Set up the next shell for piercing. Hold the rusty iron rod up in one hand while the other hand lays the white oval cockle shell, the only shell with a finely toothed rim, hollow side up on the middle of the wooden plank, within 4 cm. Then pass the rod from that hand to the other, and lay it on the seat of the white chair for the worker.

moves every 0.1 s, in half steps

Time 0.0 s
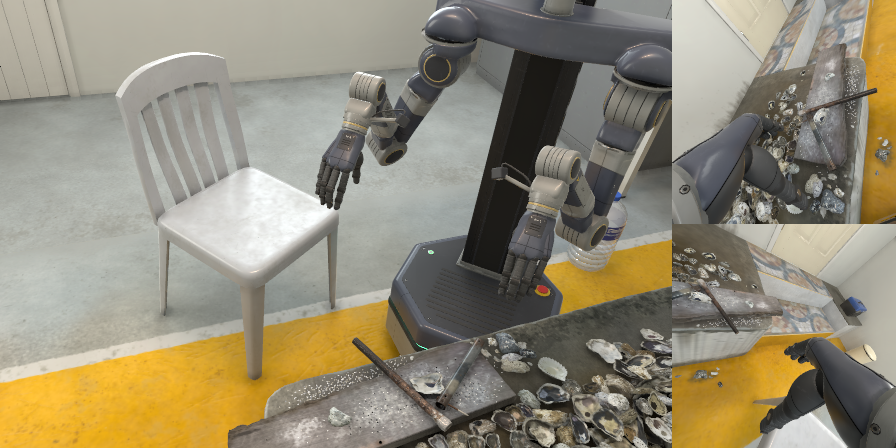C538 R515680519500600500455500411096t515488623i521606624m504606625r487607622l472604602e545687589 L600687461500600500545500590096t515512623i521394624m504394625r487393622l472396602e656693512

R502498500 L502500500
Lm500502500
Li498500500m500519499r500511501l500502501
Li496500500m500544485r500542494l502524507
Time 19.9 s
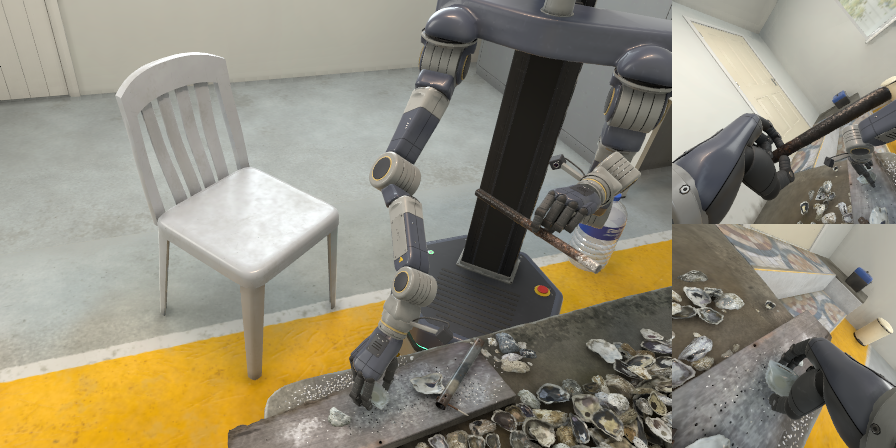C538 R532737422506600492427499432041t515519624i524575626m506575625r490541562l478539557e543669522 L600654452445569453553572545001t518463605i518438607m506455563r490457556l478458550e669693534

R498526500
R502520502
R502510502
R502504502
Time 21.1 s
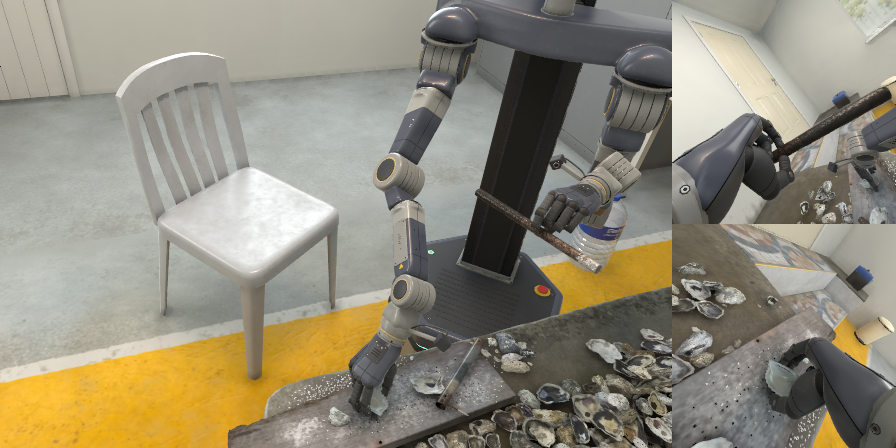C538 R533741422506600492427499432041t515519624i524575626m506575625r490541562l478539557e545669521 L600654452445569454553572545001t518463605i518438607m506455563r490457556l478458550e669693534

hold
hold
hold
hold
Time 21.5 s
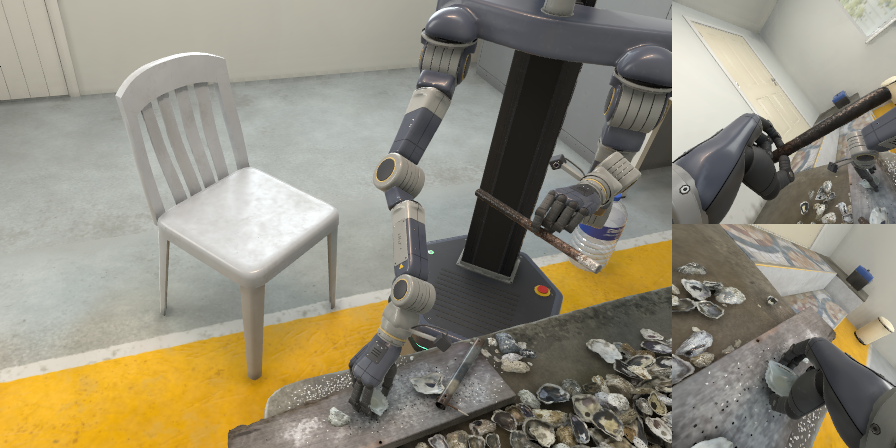C538 R533741422506600492427499432041t515519624i524575626m506575625r490541562l478539557e545669521 L600654452445569454553572545001t518463605i518438607m506455563r490457556l478458550e669693534

hold
hold
Rt501502500i500499500
Rt500501500i500499500m500499500
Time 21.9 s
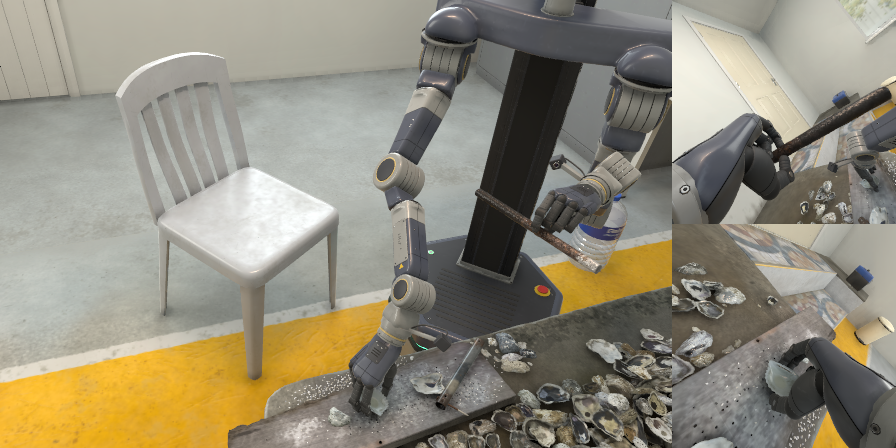C538 R533741422506600492427499432041t515519624i524575626m506575625r490541562l478539557e545669521 L600654452445569454553572545001t518463605i518438607m506455563r490457556l478458550e669693534

Rt500499500i500501500m500501500
Rt500497500i500503500m500503500
Rt500496500i500504500m500505500
Rt500494500i500507500m500507500r500500501
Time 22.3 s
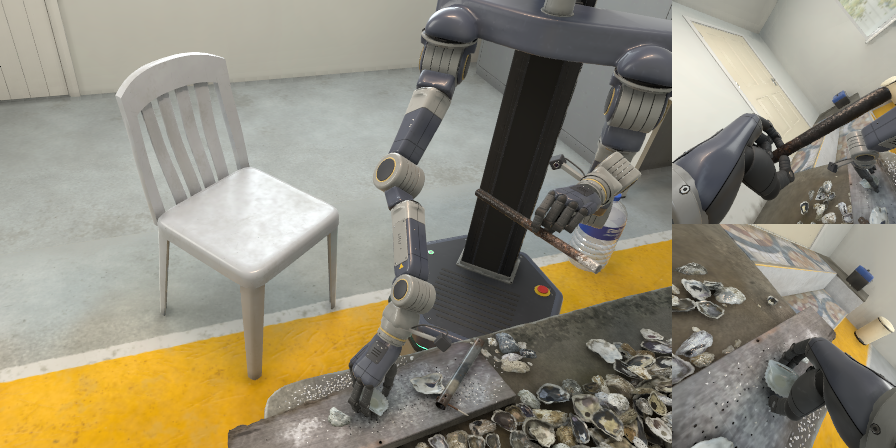C538 R533741422506600492427499432048t515516624i524579626m506579625r490541563l478539557e545669521 L600654452445569454553572545001t518463605i518438607m506455563r490457556l478458550e669693534

Rt500492500i500508500m500508500r500500502l500500502
hold
Rt500496500r500500502
Rl501500501
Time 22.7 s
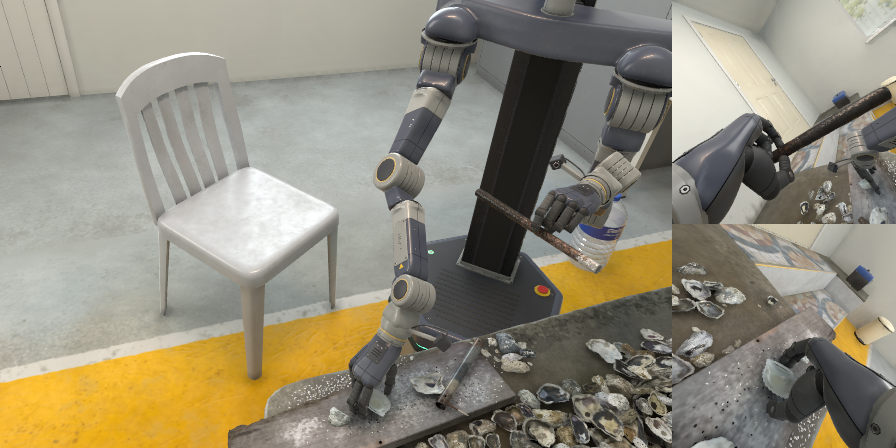C538 R533741422506600492427499432062t515509624i524586626m506585625r490541565l478539559e545669521 L600654452445569454553572545001t518463605i518438607m506455563r490457556l478458550e669693534

R500494500r500500501
R500482502
R502466502e484496507
R502456502
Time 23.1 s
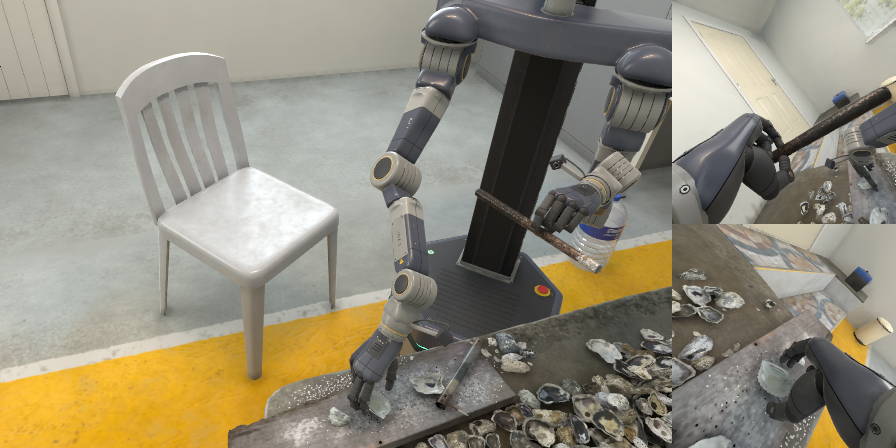C538 R533736422506600492427499432063t515508624i524586626m506586625r490541566l479539559e543669522 L600654452445569453553572545001t518463605i518438607m506455563r490457556l478458550e669693534

R500452502
R500458502
R500470502
hold
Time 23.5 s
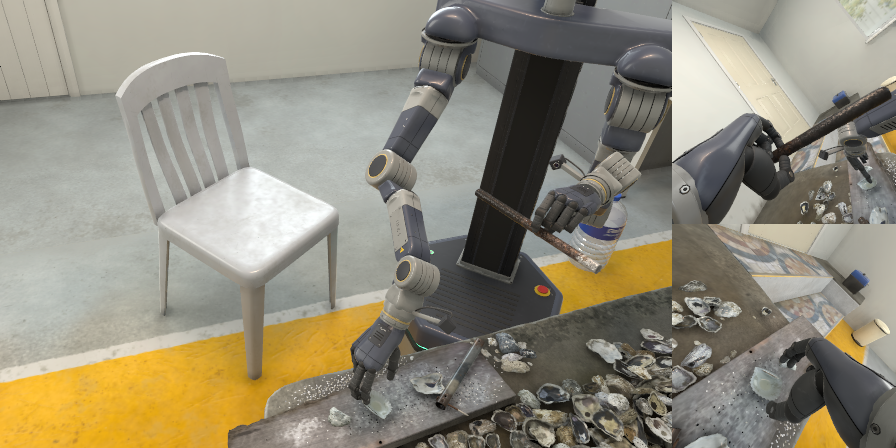C538 R533728422506600492427499432063t515508624i524586626m506586625r490541566l479539559e540669523 L600655452445569454553572545001t518463605i518438607m506455563r490457556l478458550e669693534

R500496500
hold
hold
hold
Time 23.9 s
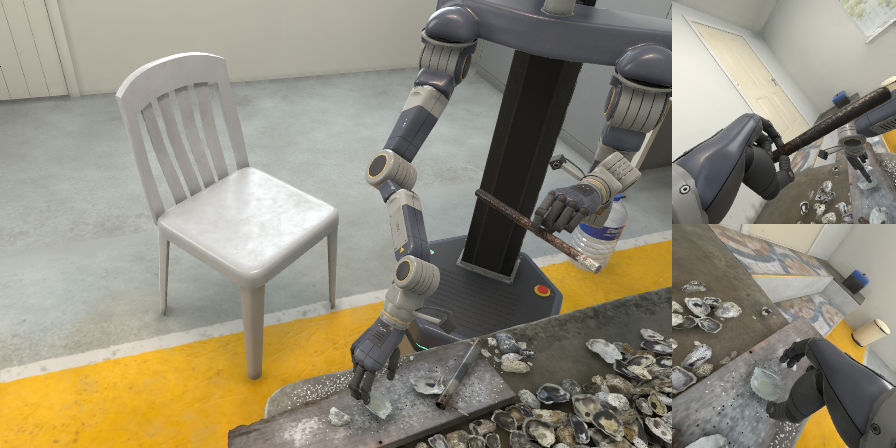C538 R533728422506600492427499432063t515508624i524586626m506586625r490541566l479539559e540668523 L600655452445569454553572545001t518463605i518438607m506455563r490457556l478458550e669693534

hold
hold
hold
hold
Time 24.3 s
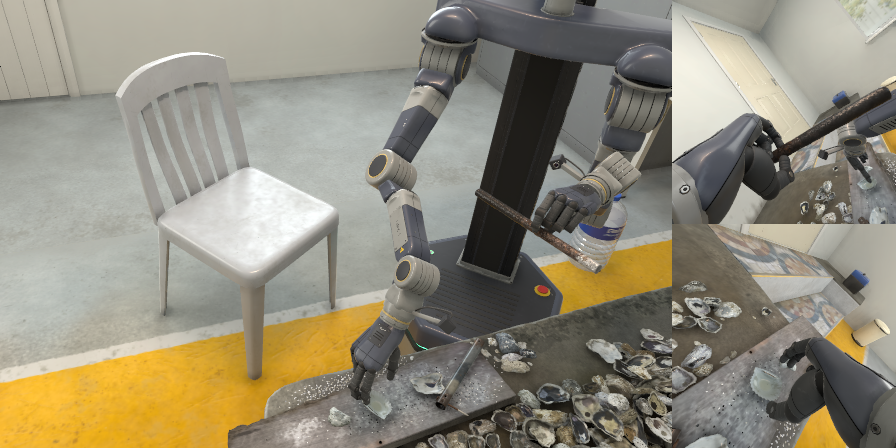C538 R533728422506600492427499432063t515508624i524586626m506586625r490541566l479539559e540668523 L600654452445569454553572545001t518463605i518438607m506455563r490457556l478458550e669693534

hold
hold
hold
hold
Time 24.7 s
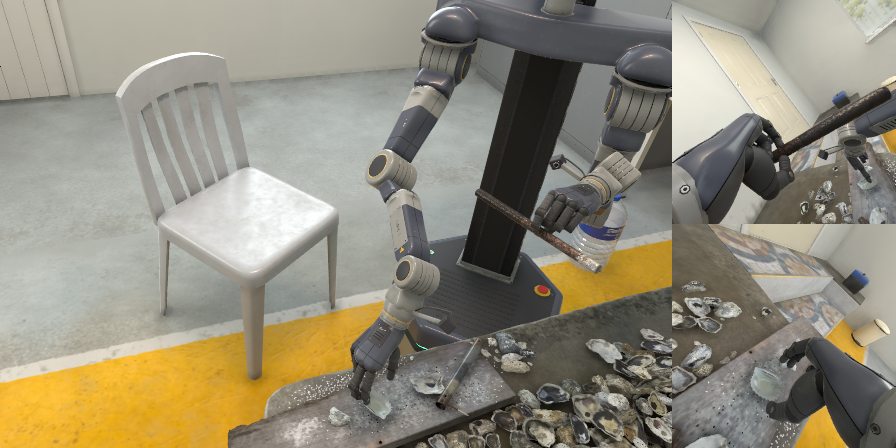C538 R533728422506600492427499432063t515508624i524586626m506586625r490541566l479539559e540668523 L600654452445569454553572545001t518463605i518438607m506455563r490457556l478458550e669693534

hold
hold
hold
hold
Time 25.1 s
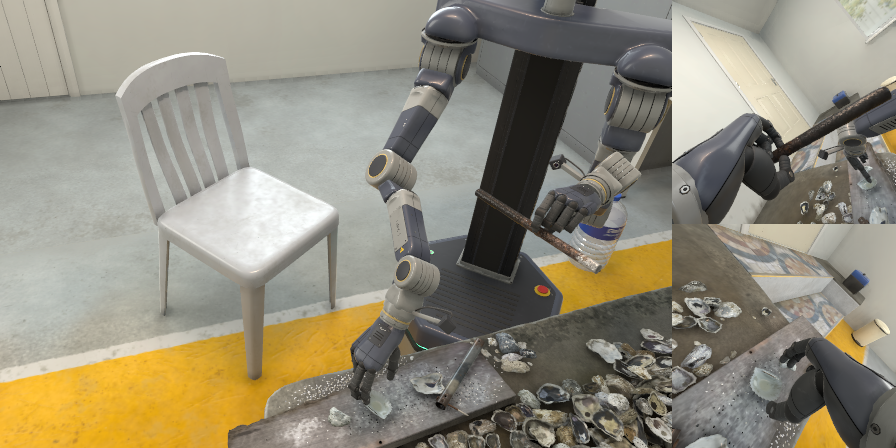C538 R533728422506600492427499432063t515508624i524586626m506586625r490541566l479539559e540668523 L600654452445569454553572545001t518463605i518438607m506455563r490457556l478458550e669693534

hold
hold
hold
hold
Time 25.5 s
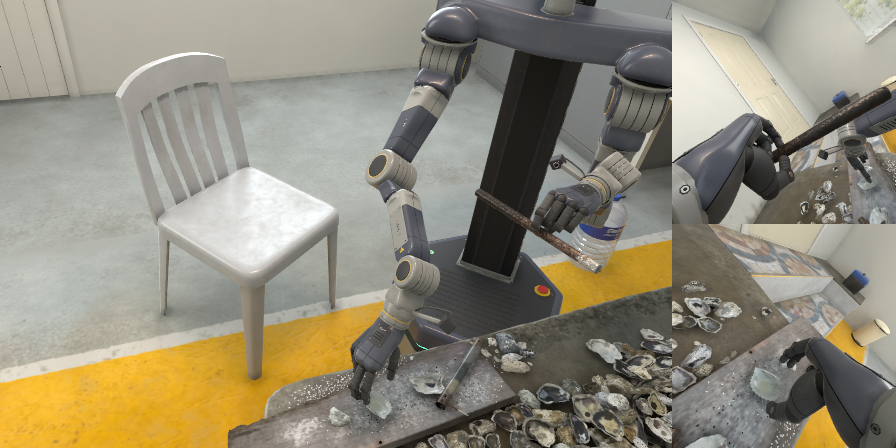C538 R533729422506600492427499432063t515508624i524586626m506586625r490541566l479539559e540668523 L600654452445569454553572545001t518463605i518438607m506455563r490457556l478458550e669693534

hold
R498486514498502498500t500506500i500496500m500495500 L489512502500502500500
R495472528499504496500 L473528503500504500500
R494460542501508496500t500505500i500496500m500495500 L459544505500506500500
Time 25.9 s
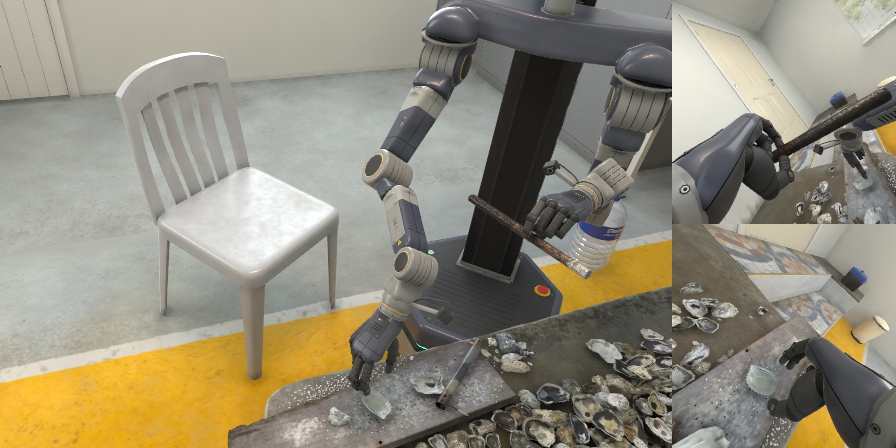C538 R532725426507599491425500434054t515513624i524582626m506581625r490541566l479539559e539670526 L596659453444569455554572544001t518463605i518438607m506455563r490457556l478458550e670693536

R495450552499510494500t500499500i500499500m500499500 L451554503498508502500
R497446562499512492500t501508499i500496499m500496499 L442564506498510502500
R500444569500512490500t500502500i500497500m500498500e483520548 L437566509498508502500
R505444574500510490500t500509500i500495500m500495500e488520547 L435568511500508502500
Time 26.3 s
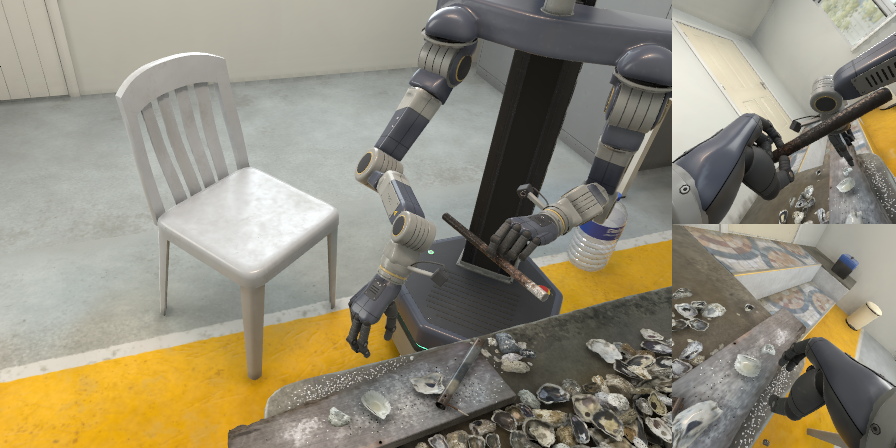C538 R532713439513599489420504441046t515517624i524579625m506578625r490541566l479539559e535676537 L582674454440568458556573539001t518463605i518438607m506455563r490457556l478458550e673692538

R510446577501510492500t500498500i500499500m500500501e496524546 L435568513500508500500
R514448580501510492500t500497500e504524543 L436566515498508500500
R520450583499508492500m500502500e508524544 L436564517498506502500
R524452584499508492500i500501500 L436562517498506502500
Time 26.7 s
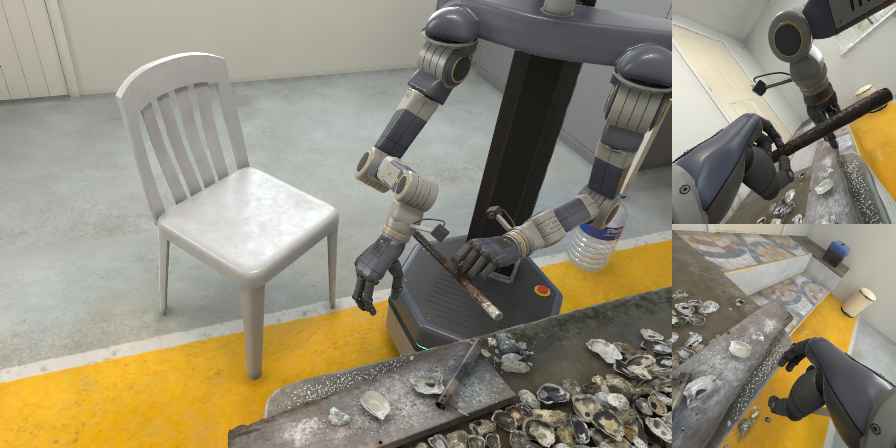C538 R535701457518598487416508446048t515516624i524578625m506578625r490541566l479539559e536681548 L567690457438568461557574536001t518464605i518438607m506455563r490457556l478458550e672693534

R527454584501508492500 L438560517500506502500
R528458580501506492500 L442554518500504502500
R529466574499504492500 L450548517500504502500
R526474560501504494500 L463536516
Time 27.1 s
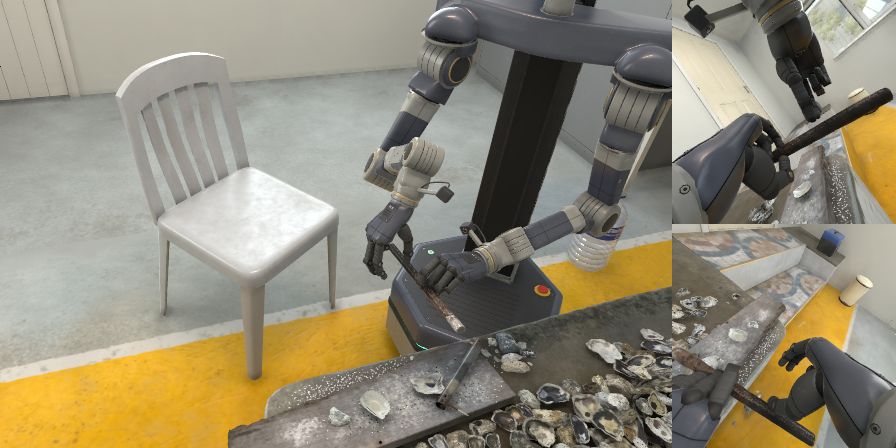C538 R541693474523596485414513450048t515515624i524578625m506578625r490541566l479539559e541687556 L555702461435567463558574534001t517464605i518438607m506455563r490457556l478458550e670694528

R519480542 L474524511498502500500
R510490522500502498500 L487510506
L498500502
hold
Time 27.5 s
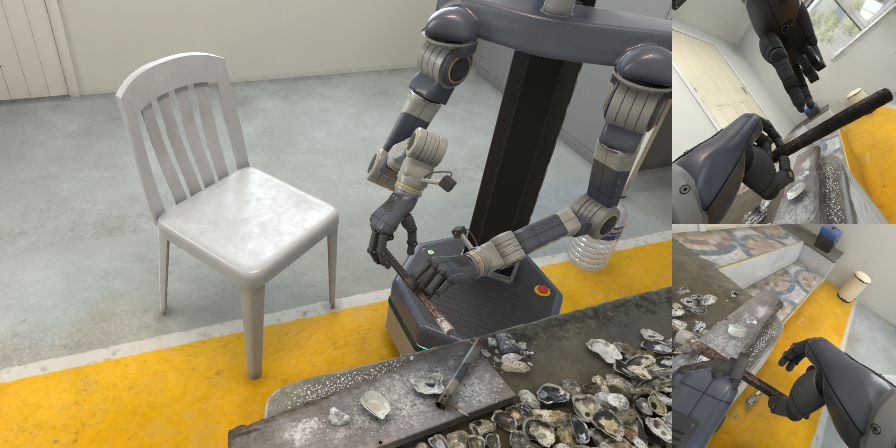C538 R543691478524596485414514452048t515515624i524578625m506578625r490541566l479539559e543688558 L552705462435567463558575533001t517464605i518438607m506455563r490457556l478458550e668694526

hold
hold
R502498502
hold
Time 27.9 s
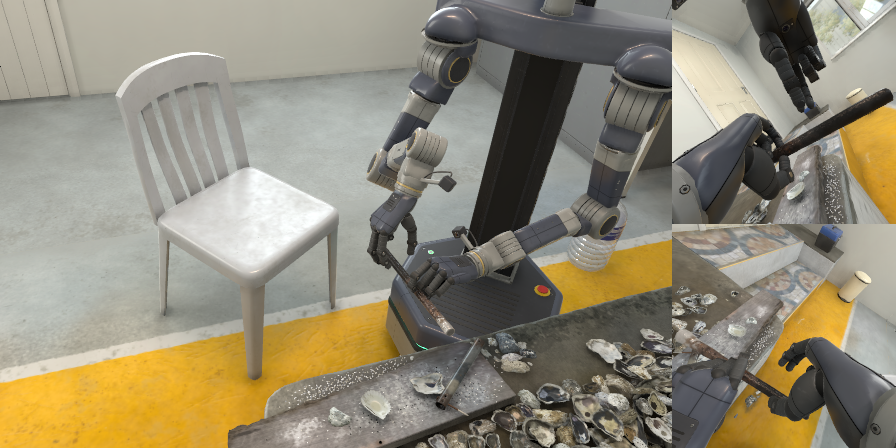C538 R543691478524596485414514451048t515515624i524578625m506578625r490541566l479539559e543688558 L552705462435567463558575533001t517464605i518438607m506455563r490457556l478458550e668694526

hold
hold
hold
hold
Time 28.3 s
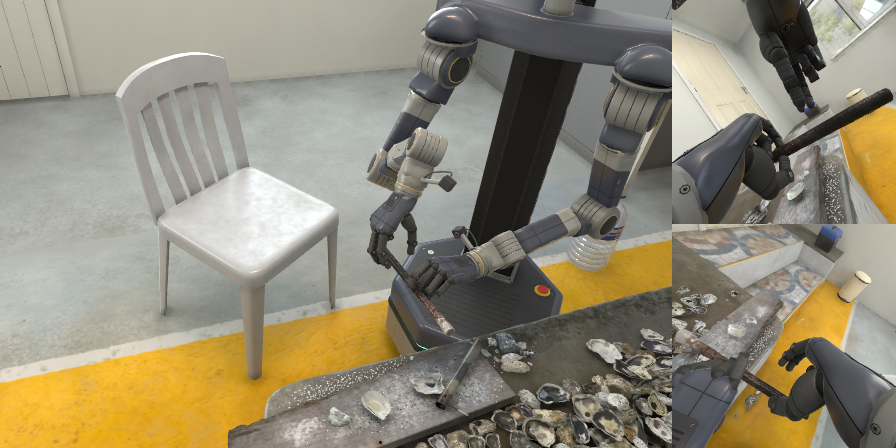C538 R543691478524596485414514451048t515515624i524578625m506578625r490541566l479539559e543688558 L552705462435567463558574533001t517464605i518438607m506455563r490457556l478458550e668694526

hold
hold
hold
hold
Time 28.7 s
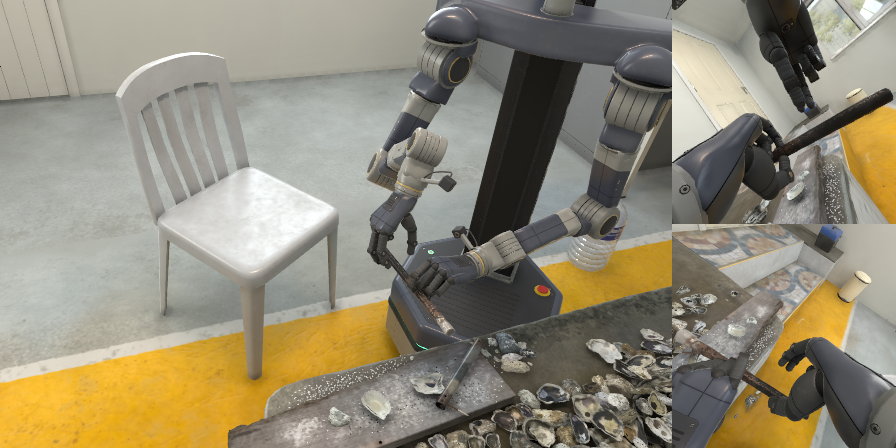C538 R543691478524596485414514451048t515515624i524578625m506578625r490541566l479539559e543688558 L552705462435567463558574533001t517464605i518438607m506455563r490457556l478458550e668694526

hold
hold
hold
hold
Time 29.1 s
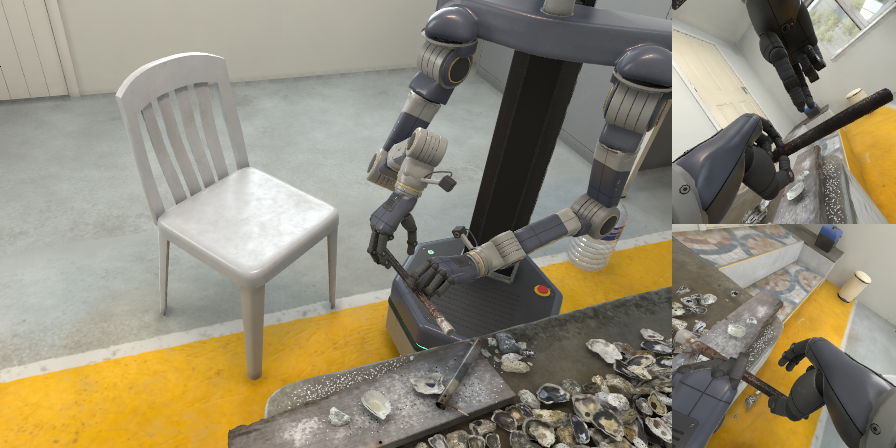C538 R543691478524596485414514451048t515515624i524578625m506578625r490541566l479539559e543688558 L552705462435567463558574533001t517464605i518438607m506455563r490457556l478458550e668694526

hold
hold
hold
hold
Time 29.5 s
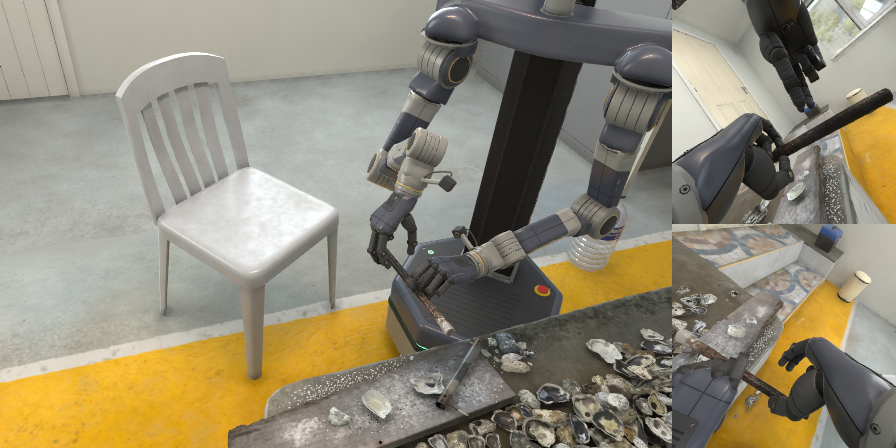C538 R543691478524596485414514451048t515515624i524578625m506578625r490541566l479539559e543688558 L552705462435567463558574533001t517464605i518438607m506455563r490457556l478458550e668694526

hold
hold
hold
hold
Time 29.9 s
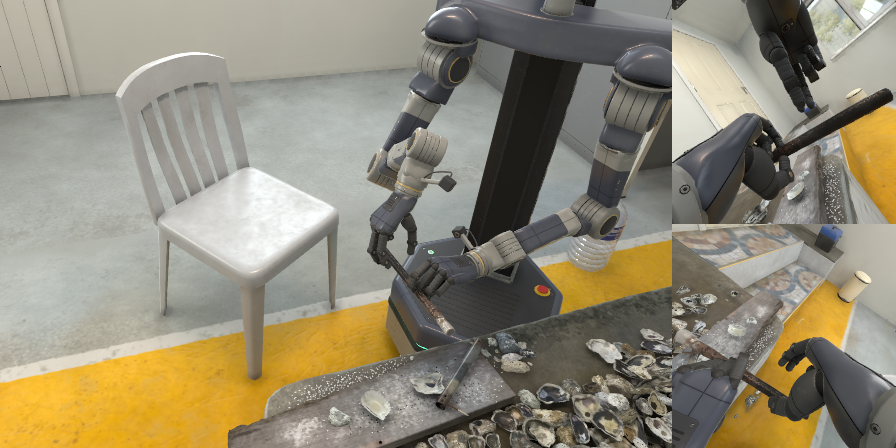C538 R543691478524596485414514451048t515515624i524578625m506578625r490541566l479539559e543688558 L552705462435567463558574533001t517464605i518438607m506455563r490457556l478458550e668694526

hold
hold
hold
hold
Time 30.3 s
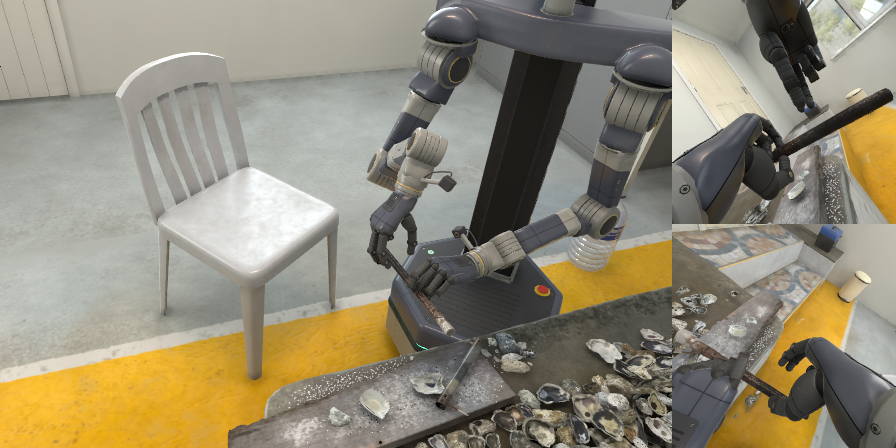C538 R543691478524596485414514451048t515515624i524578625m506578625r490541566l479539559e543688558 L552705462435567463558574533001t517464605i518438607m506455563r490457556l478458550e668694526

hold
hold
hold
hold
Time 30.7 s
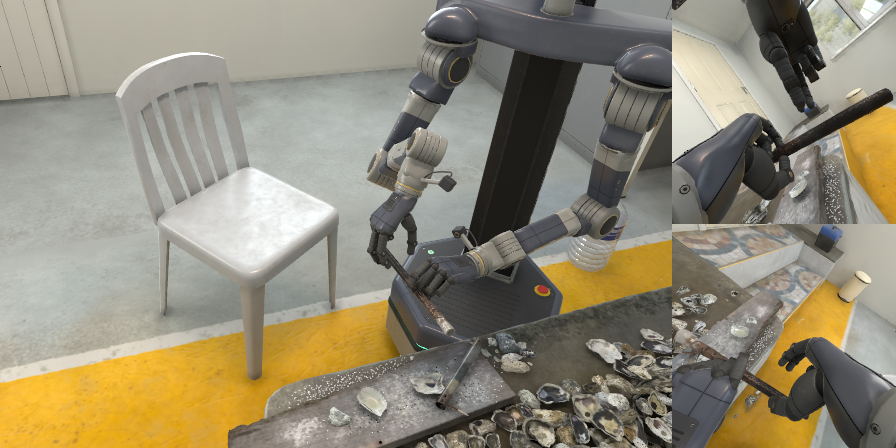C538 R543691478524596485414514451048t515515624i524578625m506578625r490541566l479539559e543688558 L552705462435567463558574533001t517464605i518438607m506455563r490457556l478458550e668694526

hold
hold
hold
hold
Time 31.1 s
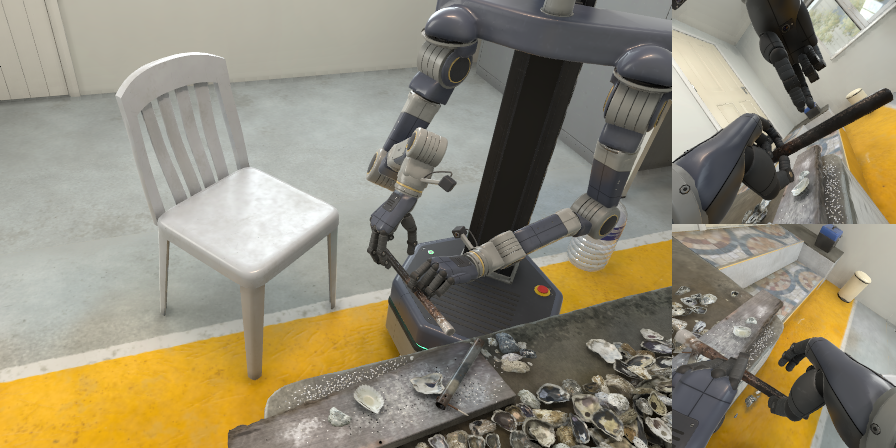C538 R543691478524596485414514451048t515515624i524578625m506578625r490541566l479539559e543688558 L552705462435567463558574533001t517464605i518438607m506455563r490457556l478458550e668694526

hold
hold
hold
hold
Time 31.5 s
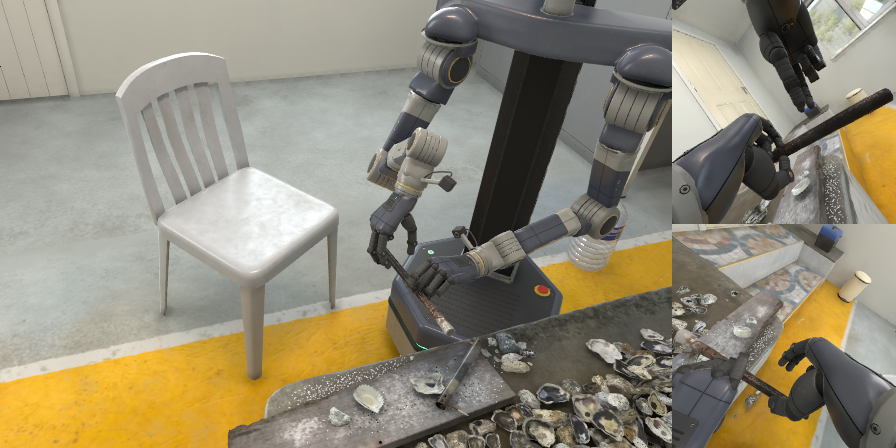C538 R543691478524596485414514451048t515515624i524578625m506578625r490541566l479539559e543688558 L552705462435567463558574533001t517464605i518438607m506455563r490457556l478458550e668694526

hold
hold
hold
hold
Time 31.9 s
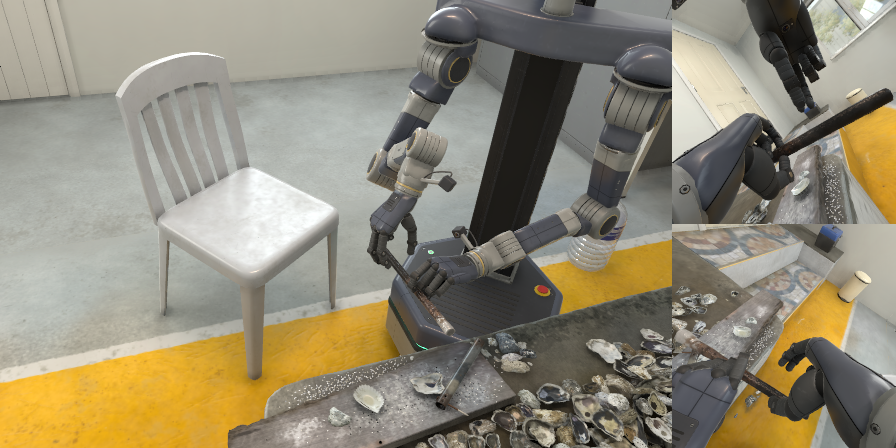C538 R543691478524596485414514451048t515515624i524578625m506578625r490541566l479539559e543688558 L552705462435567463558574533001t517464605i518438607m506455563r490457556l478458550e668694526

hold
hold
hold
hold
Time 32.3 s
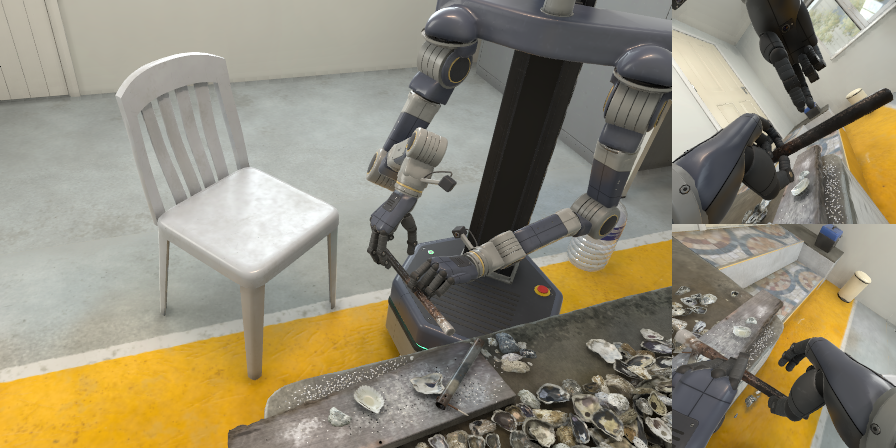C538 R543691478524596485414514451048t515515624i524578625m506578625r490541566l479539559e543688558 L552705462435567463558574533001t517464605i518438607m506455563r490457556l478458550e668694526

hold
hold
hold
hold
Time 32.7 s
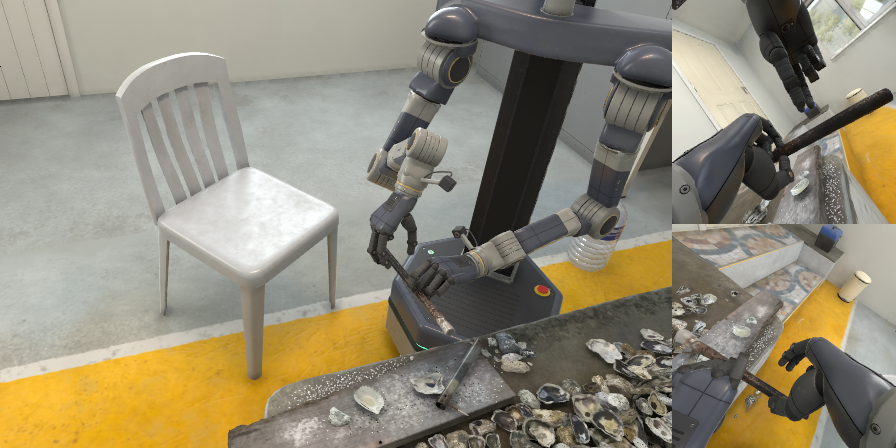C538 R543691478524596485414514451048t515515624i524578625m506578625r490541566l479539559e543688558 L552705462435567463558574533001t517464605i518438607m506455563r490457556l478458550e668694526

hold
hold
hold
hold
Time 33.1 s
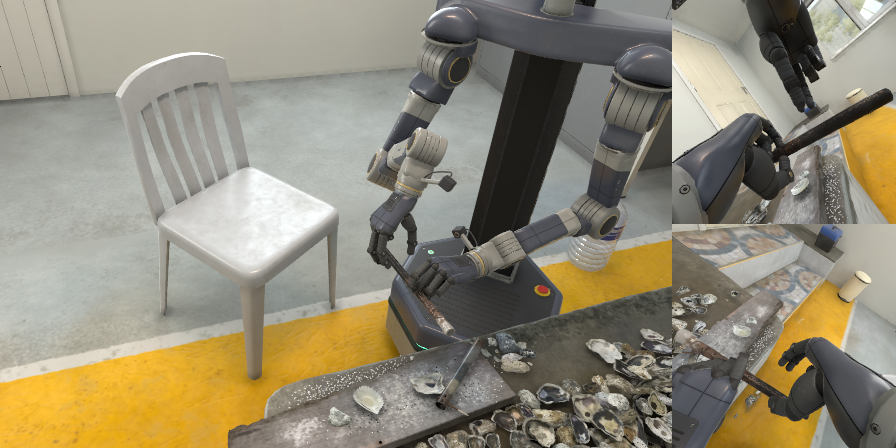C538 R543691478524596485414514451048t515515624i524578625m506578625r490541566l479539559e543688558 L552705462435567463558574533001t517464605i518438607m506455563r490457556l478458550e668694526

hold
hold
hold
hold
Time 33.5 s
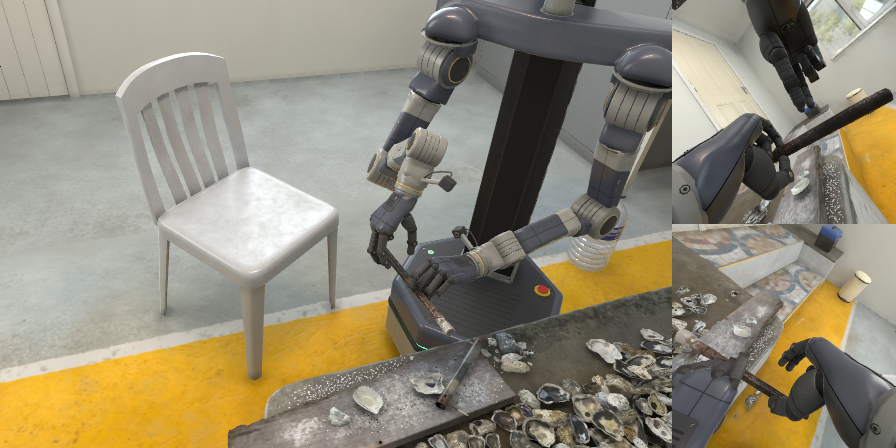C538 R543691478524596485414514451048t515515624i524578625m506578625r490541566l479539559e543688558 L552705462435567463558574533001t517464605i518438607m506455563r490457556l478458550e668694526

hold
hold
hold
hold
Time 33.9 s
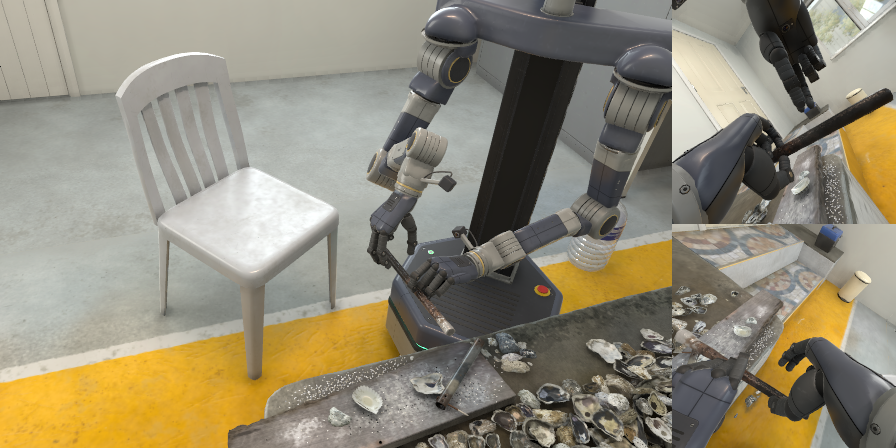C538 R543691478524596485414514451048t515515624i524578625m506578625r490541566l479539559e543688558 L552705462435567463558574533001t517464605i518438607m506455563r490457556l478458550e668694526

hold
hold
hold
hold
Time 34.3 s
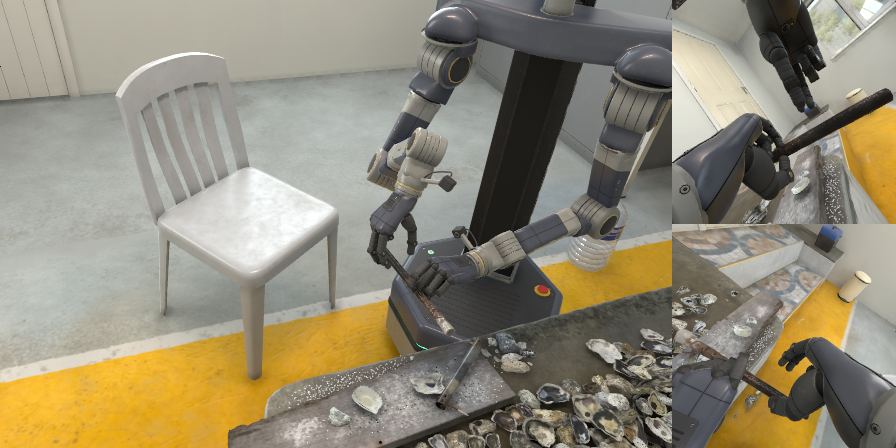C538 R543691478524596485414514451048t515515624i524578625m506578625r490541566l479539559e543688558 L552705462435567463558574533001t517464605i518438607m506455563r490457556l478458550e668694526

hold
hold
hold
hold
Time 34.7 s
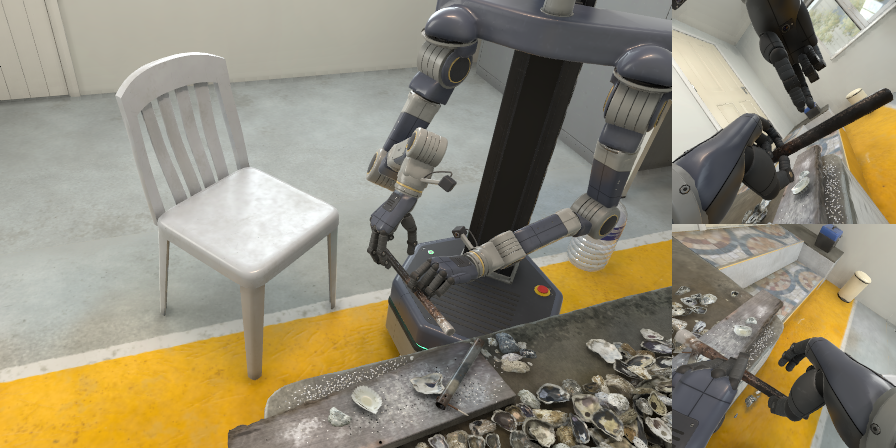C538 R543691478524596485414514451048t515515624i524578625m506578625r490541566l479539559e543688558 L552705462435567463558574533001t517464605i518438607m506455563r490457556l478458550e668694526

hold
hold
hold
hold
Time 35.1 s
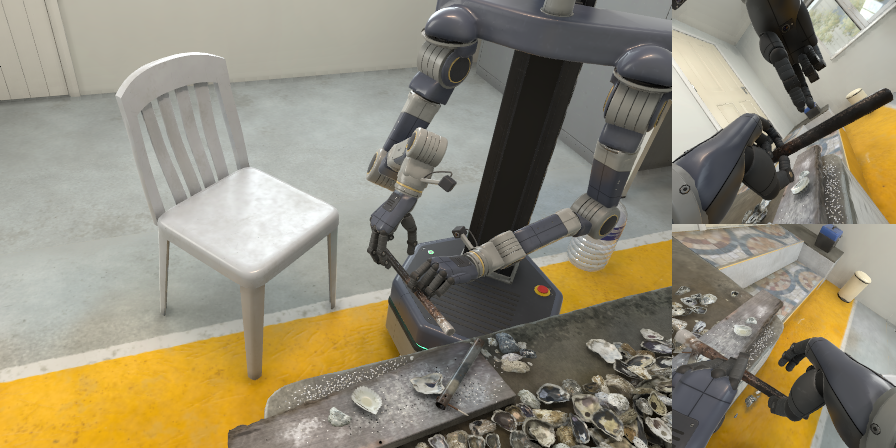C538 R543691478524596485414514451048t515515624i524578625m506578625r490541566l479539559e543688558 L552705462435567463558574533001t517464605i518438607m506455563r490457556l478458550e668694526

hold
hold
hold
hold
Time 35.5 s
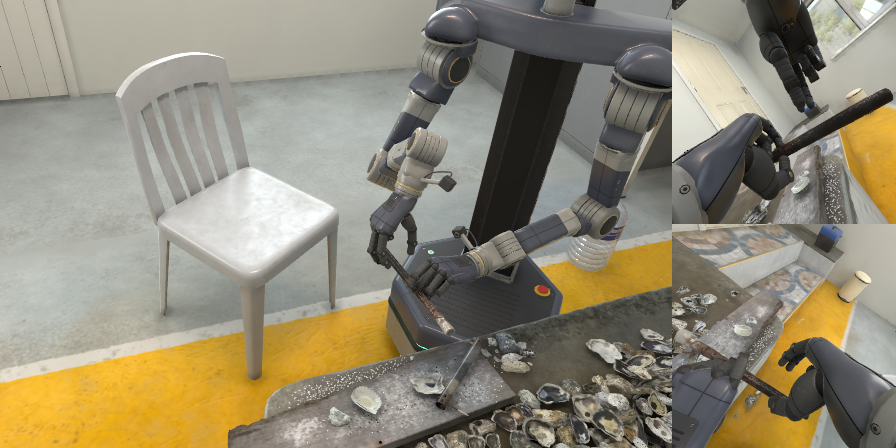C538 R543691478524596485414514451048t515515624i524578625m506578625r490541566l479539559e543688558 L552705462435567463558574533001t517464605i518438607m506455563r490457556l478458550e668694526

hold
hold
hold
hold
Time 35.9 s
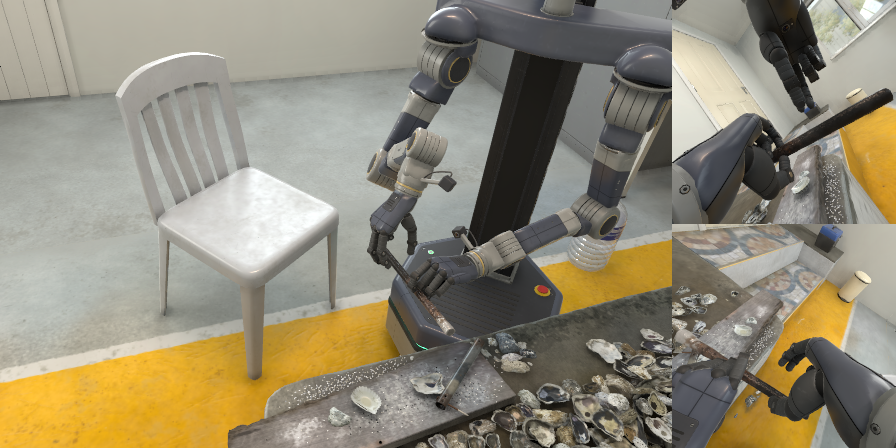C538 R543691478524596485414514451048t515515624i524578625m506578625r490541566l479539559e543688558 L552705462435567463558574533001t517464605i518438607m506455563r490457556l478458550e668694526

hold
hold
hold
hold
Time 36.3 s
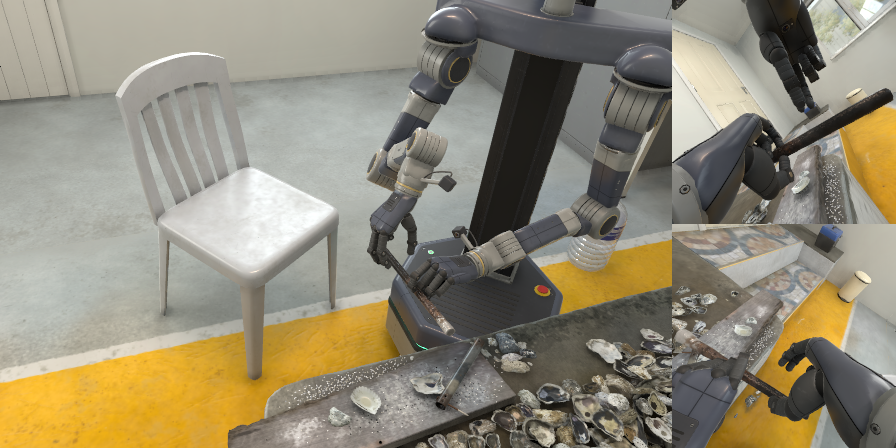C538 R543691478524596485414514451048t515515624i524578625m506578625r490541566l479539559e543688558 L552705462435567463558574533001t517464605i518438607m506455563r490457556l478458550e668694526

hold
hold
hold
Lt503481489i505520485
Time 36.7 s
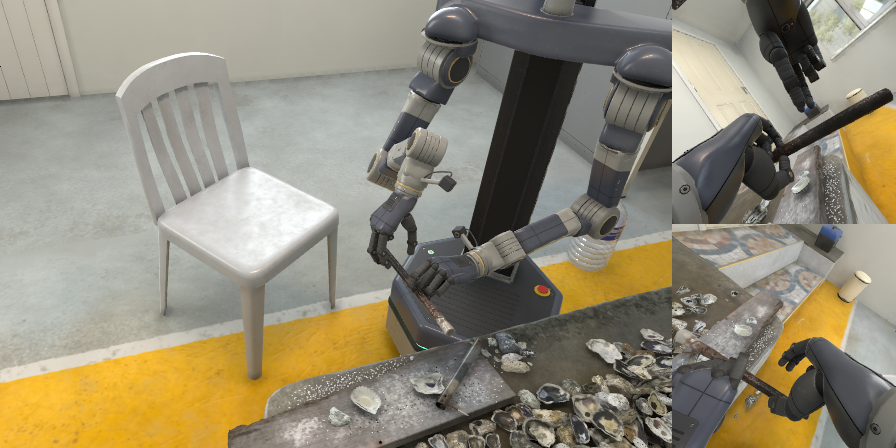C538 R543691478524596485414514451048t515515624i524578625m506578625r490541566l479539559e543688558 L552705462435567463558574533001t518464605i518438607m506455563r490457556l478458550e668694526

hold
hold
hold
hold
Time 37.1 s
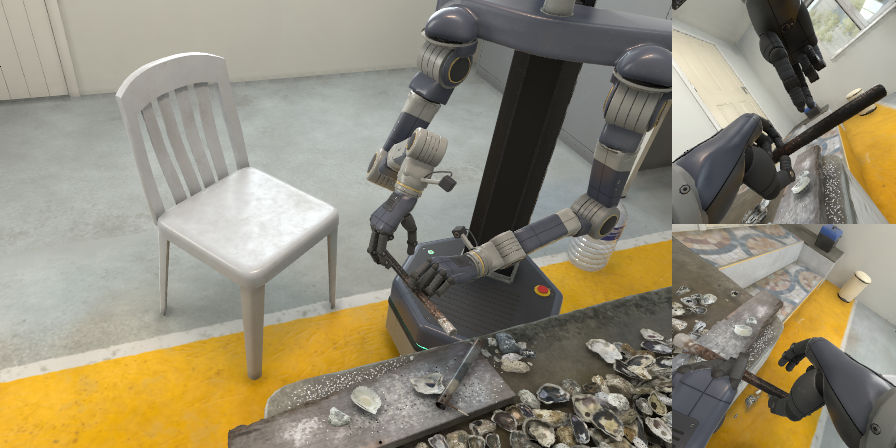C538 R543691478524596485414514451048t515515624i524578625m506578625r490541566l479539559e543688558 L552705462435567463558575533002t519464606i518439607m506455563r490457556l478458550e668694526

hold
hold
hold
hold
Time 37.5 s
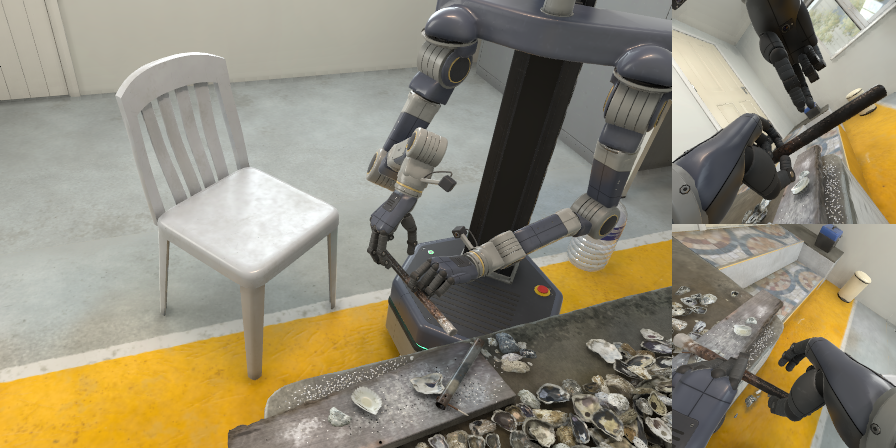C538 R543691478524596485414514451048t515515624i524578625m506578625r490541566l479539559e543688558 L552705462435567463558575533002t519464606i518439607m506455563r490457556l478458550e668694526

hold
hold
hold
hold
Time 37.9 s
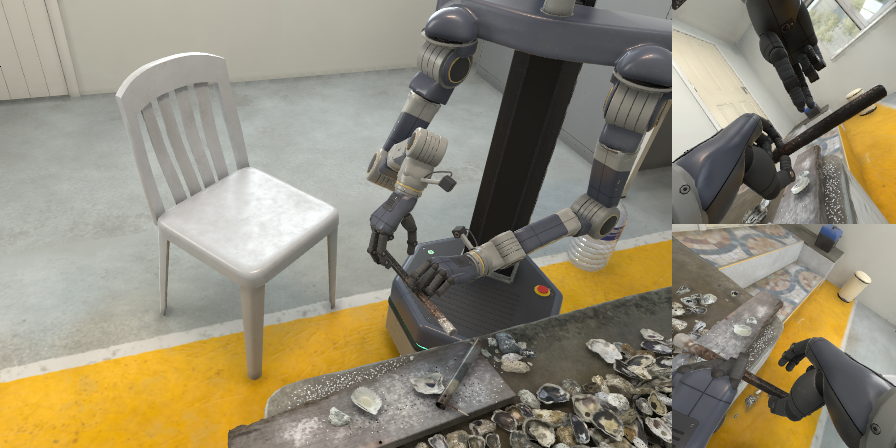C538 R543691478524596485414514451048t515515624i524578625m506578625r490541566l479539559e543688558 L552705462435567463558575533002t519464606i518439607m506455563r490457556l478458550e668694526

hold
hold
hold
hold
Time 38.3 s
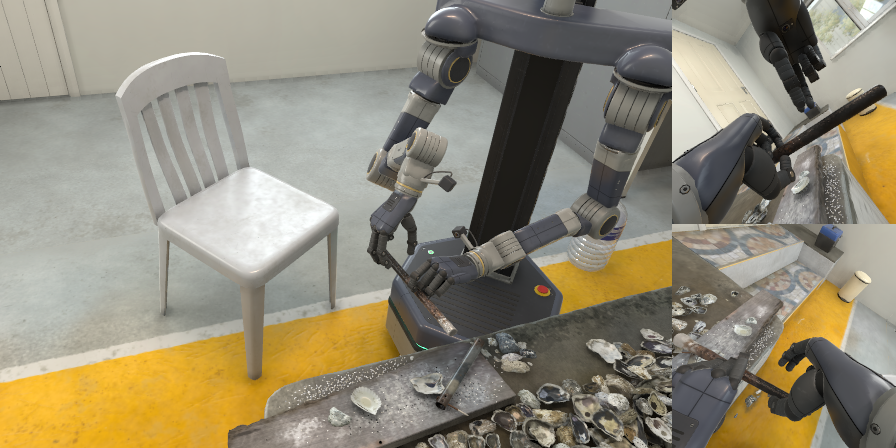C538 R543691478524596485414514451048t515515624i524578625m506578625r490541566l479539559e543688558 L552705462435567463558575533002t519464606i518439607m506455563r490457556l478458550e668694526

hold
hold
hold
hold
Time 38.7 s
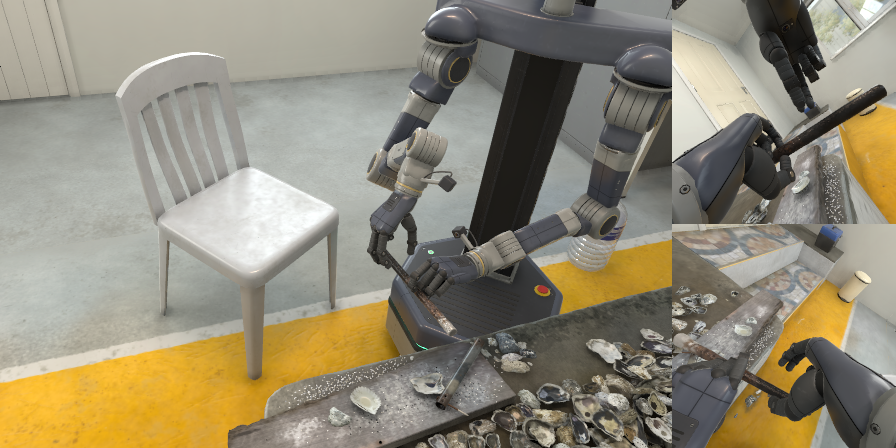C538 R543691478524596485414514451048t515515624i524578625m506578625r490541566l479539559e543688558 L552705462435567463558575533002t519464606i518439607m506455563r490457556l478458550e668694526

hold
hold
hold
hold
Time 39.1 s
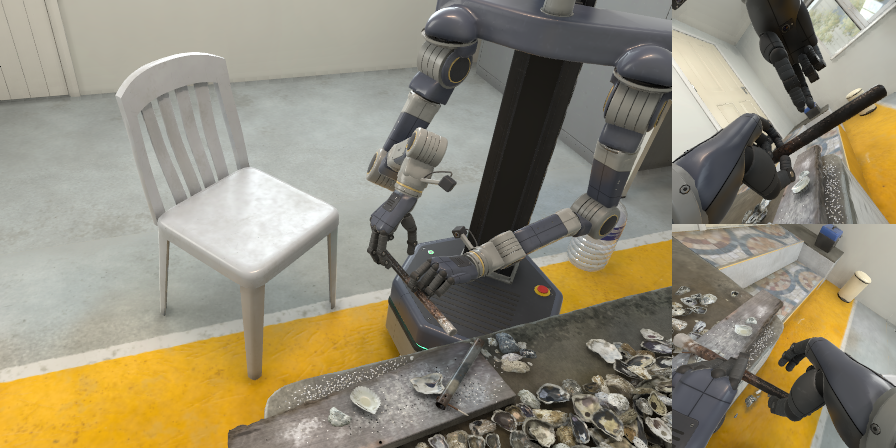C538 R543691478524596485414514451048t515515624i524578625m506578625r490541566l479539559e543688558 L552705462435567463558575533002t519464606i518439607m506455563r490457556l478458550e668694526

hold
hold
Lt500481488
hold
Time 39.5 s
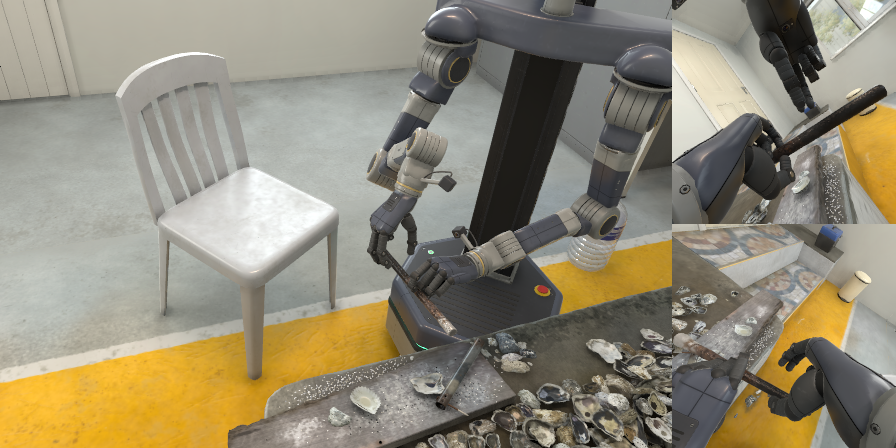C538 R543691478524596485414514451048t515515624i524578625m506578625r490541566l479539559e543688558 L552705462435567463558575533002t519464605i518439607m506455563r490457556l478458550e668694526

hold
hold
hold
hold
